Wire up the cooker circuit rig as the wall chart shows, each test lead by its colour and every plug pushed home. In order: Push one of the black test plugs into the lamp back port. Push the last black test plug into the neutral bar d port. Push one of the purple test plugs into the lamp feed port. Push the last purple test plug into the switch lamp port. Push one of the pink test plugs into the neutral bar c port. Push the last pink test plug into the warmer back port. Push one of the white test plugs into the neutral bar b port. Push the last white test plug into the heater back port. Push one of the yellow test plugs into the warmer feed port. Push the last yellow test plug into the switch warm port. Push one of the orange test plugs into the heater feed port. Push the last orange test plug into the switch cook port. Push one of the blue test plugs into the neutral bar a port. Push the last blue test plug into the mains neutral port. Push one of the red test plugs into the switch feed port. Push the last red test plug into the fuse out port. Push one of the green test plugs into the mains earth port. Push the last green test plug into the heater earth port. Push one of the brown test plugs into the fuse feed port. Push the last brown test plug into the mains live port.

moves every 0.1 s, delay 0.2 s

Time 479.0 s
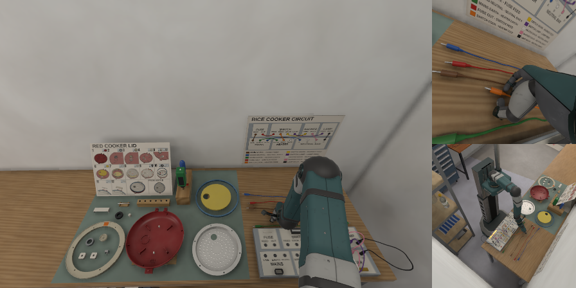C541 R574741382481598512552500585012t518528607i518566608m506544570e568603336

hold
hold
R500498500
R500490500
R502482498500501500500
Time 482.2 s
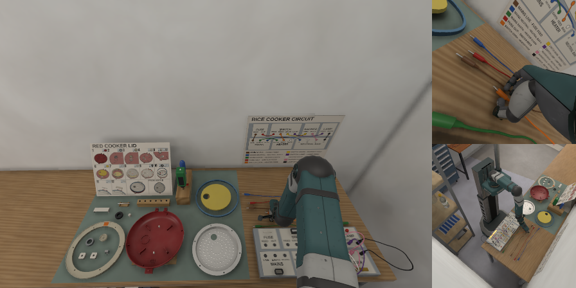C541 R572741385501600506522494597012t518528607i517566608m506544574e564604337

Rt500502500i500495500
Ri500495500
Rt500498500i501495500
Rt500496500i501495500
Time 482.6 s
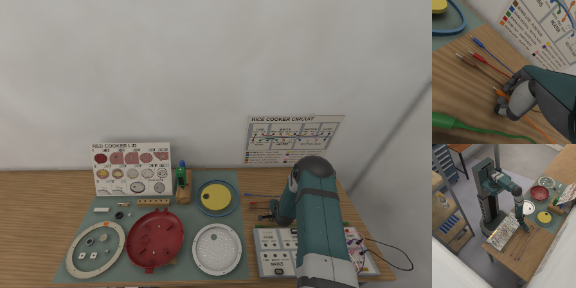C541 R572741385501600506522494597004t518533607i518559608m507544574e564604337

Ri501495500
Rt500499500i500497500
Rt500504499i500499499m500500499
Rm500500497
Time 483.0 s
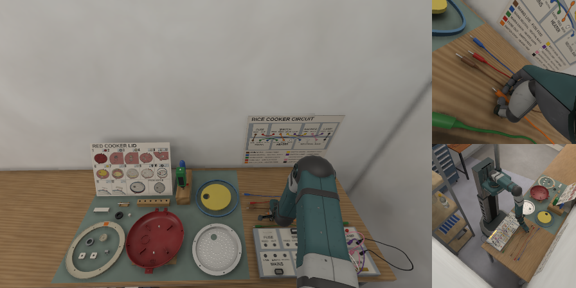C541 R572741385501600506522494597004t518530607i519553608m507544574e564604337

Rt500504499i500499499
Ri500497498m500500497
Rm500500497
R500500500500502501500
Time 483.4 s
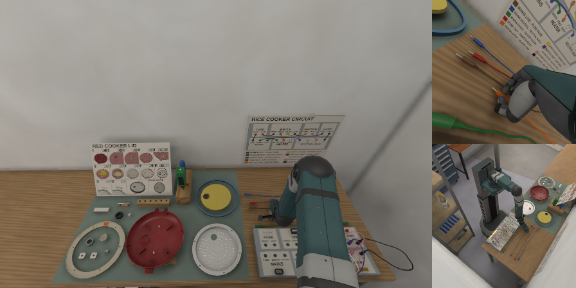C541 R572741385501600506522494597001t518533607i519555608m507544571e564604337

R500500500501505504500
R501501500501509507500
R501501499502512509500
R500501499503514511500
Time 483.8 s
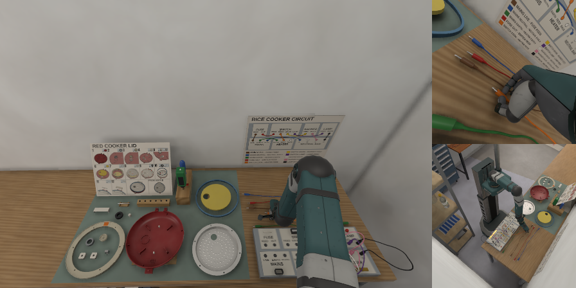C541 R571741385498600507527494596001t518533607i519555608m507544569e565604337

R500501499504515511500
R500501499504515511500
R500501499504515511500
R500501499505514511500
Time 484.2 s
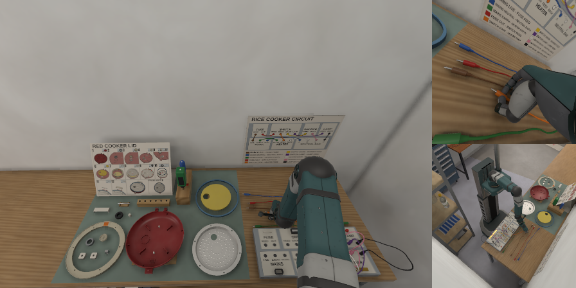C541 R571741385484598513547496588001t518534607i519555608m507544569e566605337

R500501499506514511500
R500501500508514511500
R500501500508514511500
R500501499509513511500
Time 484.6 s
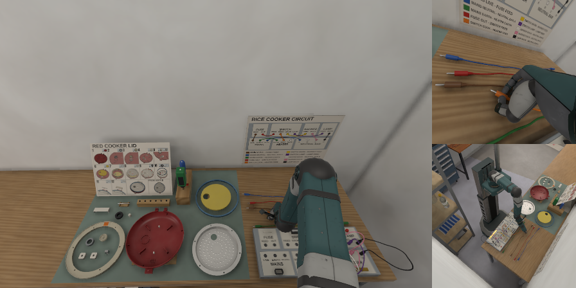C541 R570741385472593525564499577001t518534607i519555608m507544569e566607337

R501501499510512510500
R500502499511511510500
R500502499512510509500
R500501499511508508500
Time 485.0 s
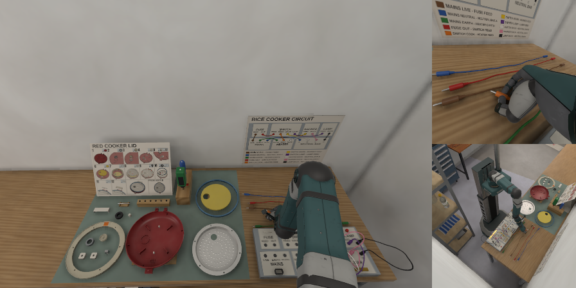C541 R570741385465583543577500563001t518534607i519555608m507544569e567612337

R500501500508506506500
R500501500505503503500
hold
hold
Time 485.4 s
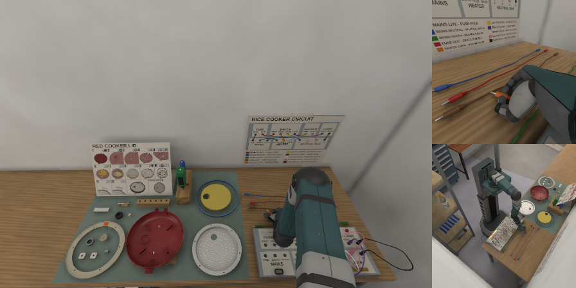C541 R570741386462573557584500555001t518534607i519555608m507544569e567617338

Rt500502499i501494497
Rt500509495i502489493
Rt501516491i504483488m500500498
Rt502520488i504480485m500500497
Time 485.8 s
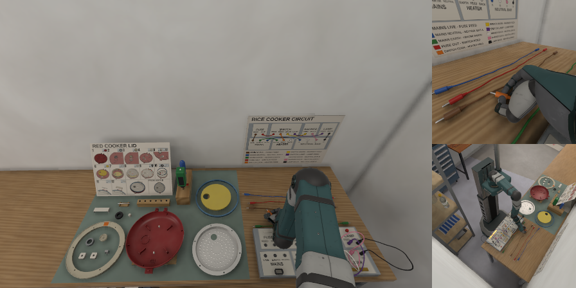C541 R570741386462572558584500555001t518534607i519555608m507544569e567617338

Rt502520487m500500497
Rt502521487i504479484m500500497
hold
R500501500m500501498
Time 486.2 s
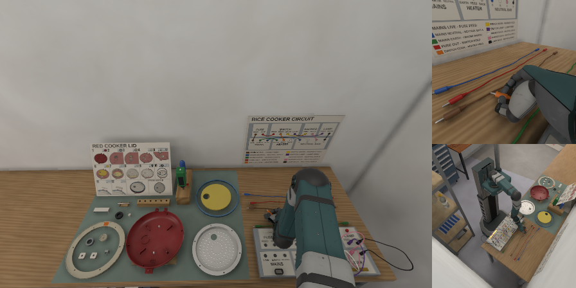C541 R570741386462572558584500555000t517534607i519555608m507544566e567617338

hold
hold
hold
R500499500
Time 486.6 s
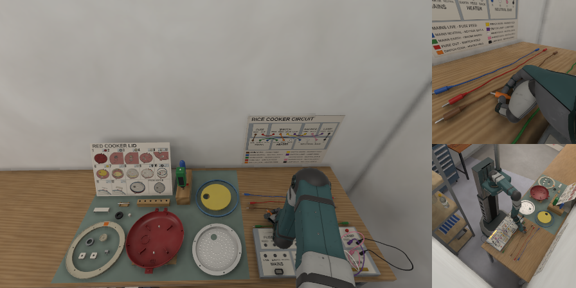C541 R570741386463572558584500555001t517534607i519555609m507545563e567617338

R501491499500500499500
R502481498500498497500
R503473494499495492500
R505469490498492487500
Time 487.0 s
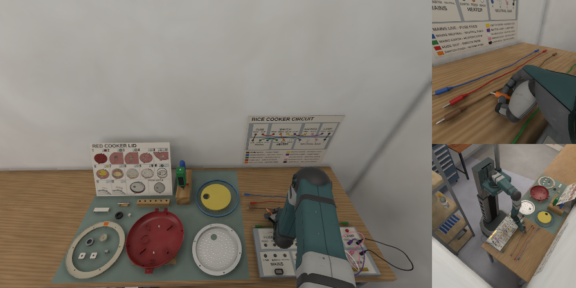C541 R571737385463573557583498555001t517534607i519554609m507545563e567613337

R506468488497491485500
R506467488497491484500
R505467488496490484500
R505467489496490484500
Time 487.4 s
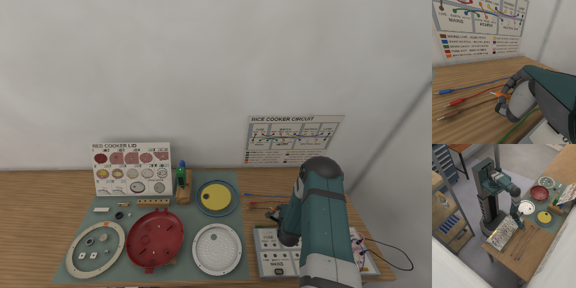C541 R573724380473582551574484565001t517534607i519554609m507545563e569599334

R505468488496491484500
R505468488497491484500
R505468488496491484500
R505468488496491484500
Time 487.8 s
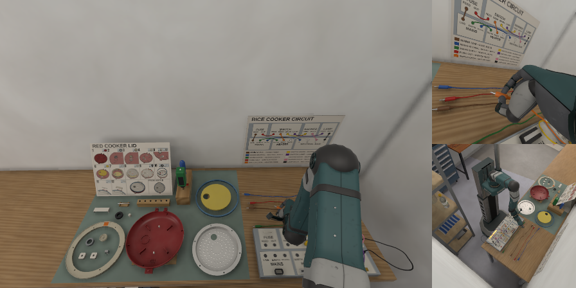C541 R576711375487589543559472575001t517534607i519554609m507545563e569585329

R506470488496491484500
R506472488496491484500
R505478489496491484500
R505485488495491484500
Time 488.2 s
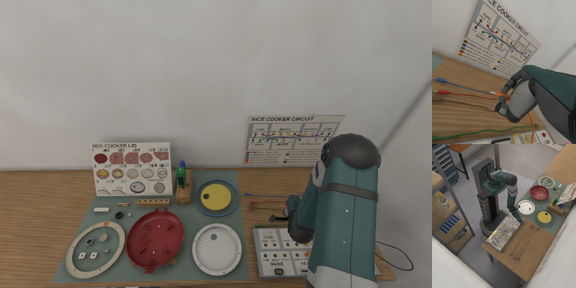C541 R579698369503593537541465584001t517534607i519554609m507545563e568572321

R505493488495491484500
R506498488495491484500
R506503488496491484500
R506506487496491484500
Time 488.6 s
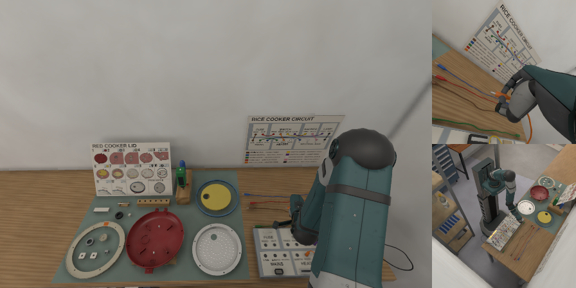C541 R582694364520592532521464591001t517534607i519554609m507545563e568567318

R506507487495491484500
R506507488495491484500
R506507487495492484500
R506508487495492484500
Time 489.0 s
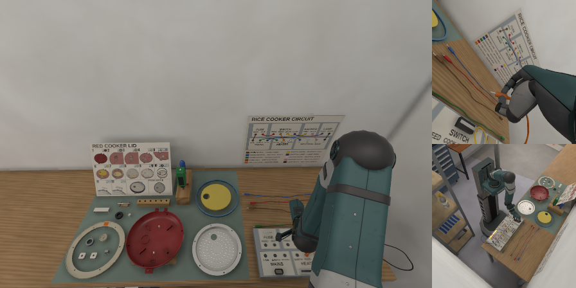C541 R585697359538588530501467595001t517534607i519554609m507545563e570570320

R506508487495492484500
R506508487495492483500
R506508487495492483500
R506508487494492484500
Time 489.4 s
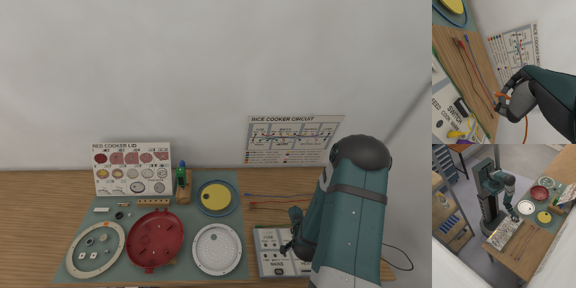C541 R588699353554579530482476596001t517534607i519554609m507545563e573575322

R506508487494493484500
R507509486494493484500
R506516487494493484500
R506524489495494485500
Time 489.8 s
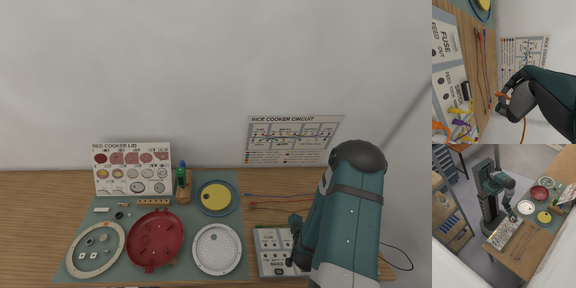C541 R591703348568567530468490594000t517534607i519554609m507545563e576581325

R504531493497496491500
R502533496499499496500
R500527498
R500519500
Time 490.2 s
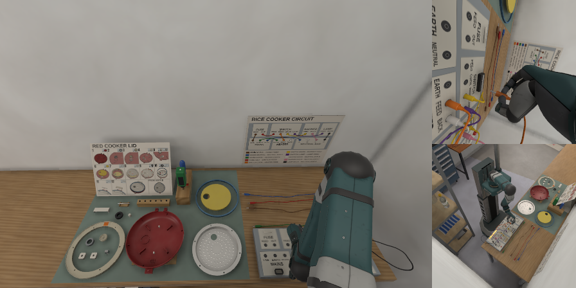C541 R593714345575558532461500592000t517534607i519554609m507545563e579597330

R500510500
hold
hold
hold
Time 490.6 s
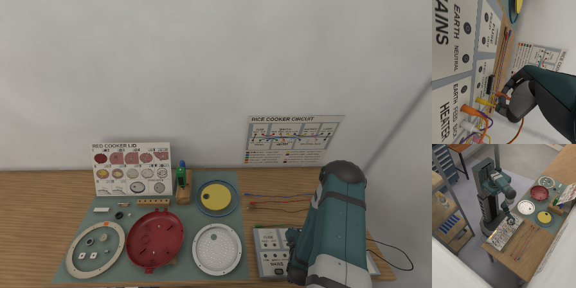C541 R593719345575558532461500592000t517534607i519554609m507545563e580603331

hold
hold
R499505501501498497500
R498511501502497495500
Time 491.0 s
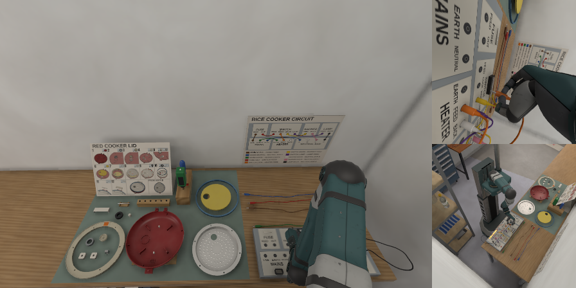C541 R593719345575558532461500592000t517534607i519554609m507545563e580602331

R498514501503497494500
R498513501503497494500
R498510501502498495500
R499507500501498497500
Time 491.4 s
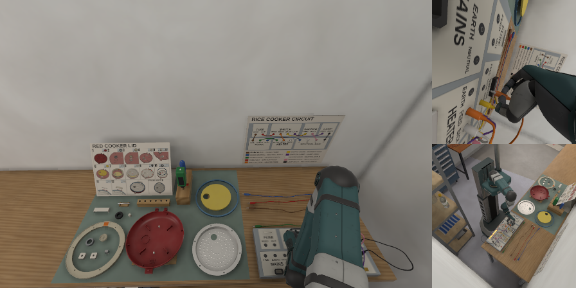C541 R592724345578551537457500591000t517534607i519554609m507545563e580612333

R499505500
R500504500
R500502500
R500502499
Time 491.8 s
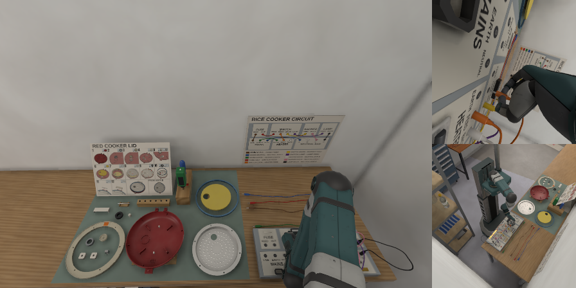C541 R592726345579548538456500590000t517534607i519554609m507545563e579616333

R499501498
R499501498
R499500498
R499500498
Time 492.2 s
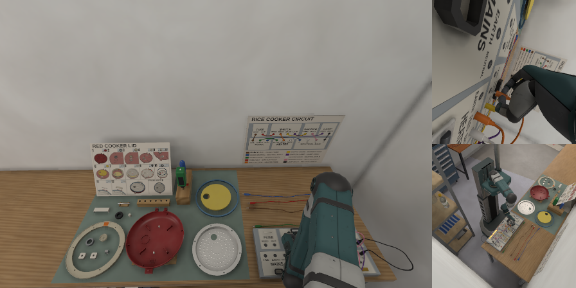C541 R592727345579548538456500590000t517534607i519554609m507545563e579617333

R499501498
R499501498
R499501499
R500502500
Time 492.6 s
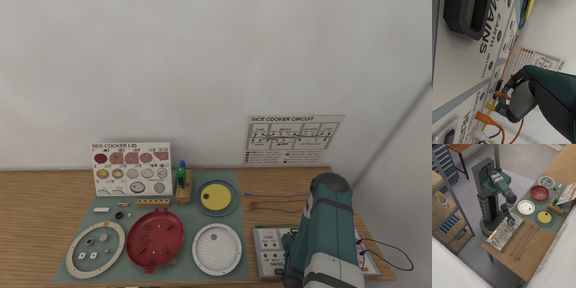C541 R591727344579548538456500590000t517534607i519554609m507545563e579617333

R501503501
R501503501500500500500t502520488i505479482m500500499
R501503501
hold
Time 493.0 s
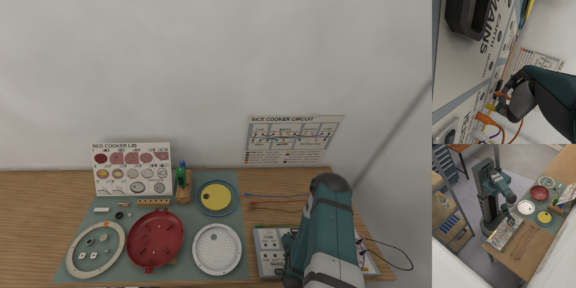C541 R592727345579548538456500590000t517534607i519554609m507545563e579617334

hold
hold
hold
R501496501
R501489501
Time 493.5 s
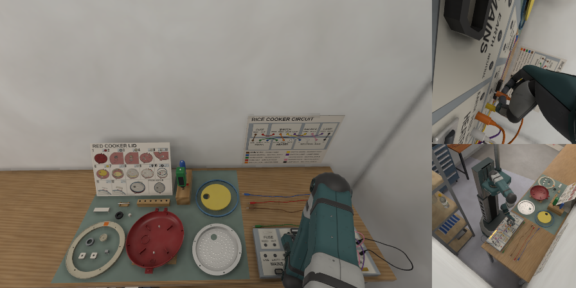C541 R592727345579548538456500590000t517534607i519554609m507545562e579617334

R501485501
R500487500
R500492500
hold
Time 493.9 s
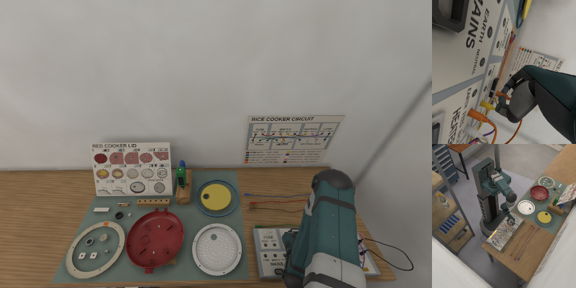C541 R592722345579548538456500590000t517534607i519554609m507545562e579612333

hold
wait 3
R501506501501499497500
R502511502503499495500
R501512501503499495500
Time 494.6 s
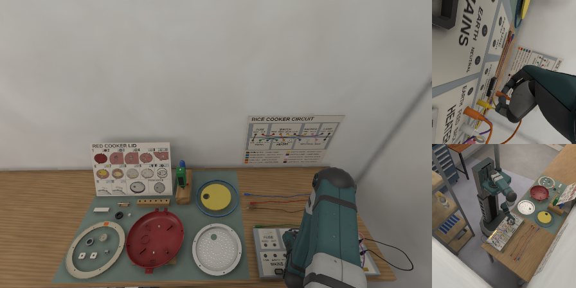C541 R592722345579548539456500590000t517534607i519554609m507545562e579613333

R501509501502499497500
R500506500
R500504500500500499500
hold
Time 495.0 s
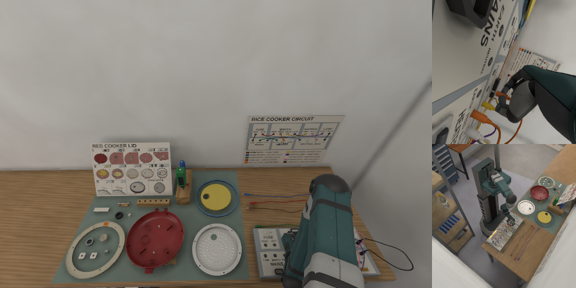C541 R592726346581542541455500589000t517534607i519554609m507545562e579620333

R499502499500500500500
hold
R499501498
R499501498
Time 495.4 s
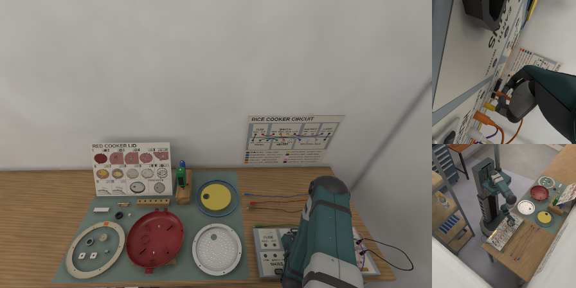C541 R592727345581541542454500589000t517534607i519554609m507545562e579621333

R499501498
R499500498
R499500498
R499501499
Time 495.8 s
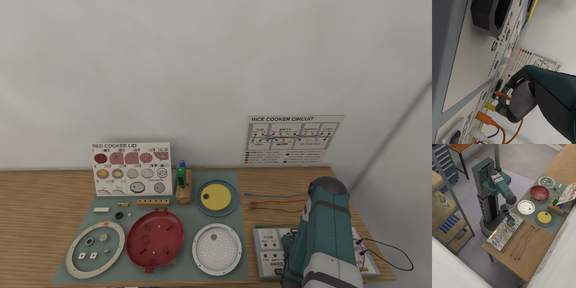C541 R592727345581541542454500589000t517534607i519554609m507545562e579622333

R500502500
R500502500
R500502500
hold
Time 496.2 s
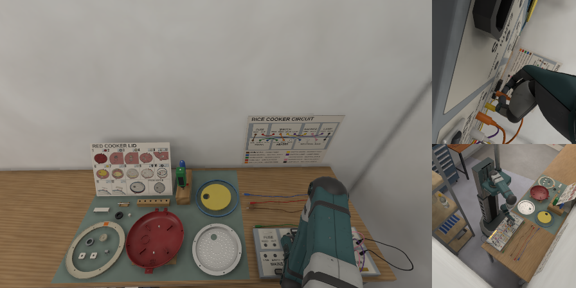C541 R592728345581541542454500589000t517534607i519554609m507545562e579622333

R500501500
hold
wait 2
R501502500499501502500
R502502500498502504500
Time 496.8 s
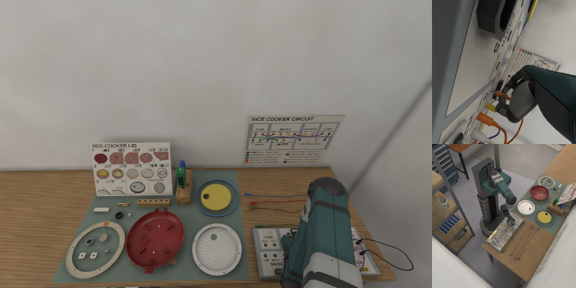C541 R592728345581542542454500589000t517534607i519554609m507545562e579622334

R501502500496502507500
R500500500496503509500
R500500499496504510500
R500500499495504510500
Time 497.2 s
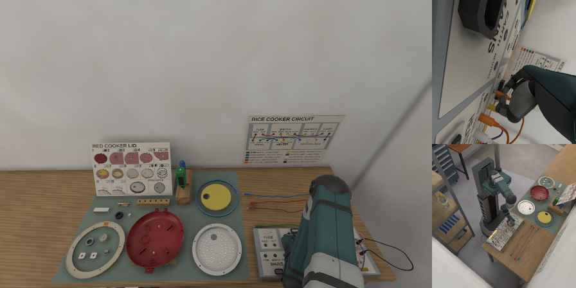C541 R592729345578550537457500590000t517534607i519554609m507545562e580618333

R499499498495504510500
R499500498495504509500
R499503497
R498506496
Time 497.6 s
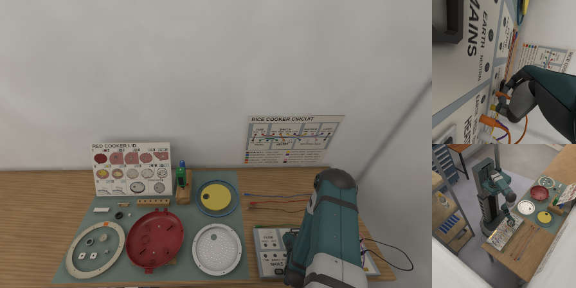C541 R592729345572562529463500593000t517534607i519554609m507545562e580610332

R498509496499500501500t503519489
R498510497
R499509497
R499507497
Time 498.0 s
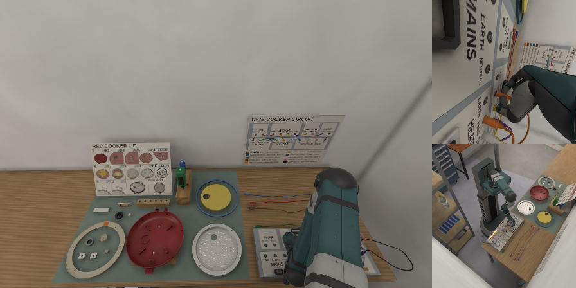C541 R592731344572564528463500593000t516535607i519555609m507545562e580612332

R499506498t505521487i505479484
R499504498
R499502498
R500501498
R500500498
